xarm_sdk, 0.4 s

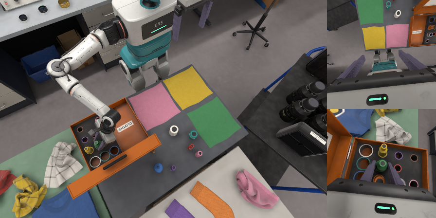R 432 -589 910, -2 -53 -85, -100 5 0, 45. L 373 -9 1338, 0 0 -100, 0 -100 0, 128. Base. Camera 758 -439 1849, -29 26 -92, 58 81 5
right.set_servo_cartesian([432.1, -589.3, 910.1, 180.0, -32.0, -92.6])
right.set_gripper_position(297)
left.set_servo_cartesian([372.8, -9.3, 1338.4, 179.9, -0.1, 0.1])
left.set_gripper_position(850)
base.move(0.0, 0.0, 0.0)

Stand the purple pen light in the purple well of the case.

right.set_servo_cartesian([432.1, -589.3, 926.6, 180.0, -32.0, -92.5])
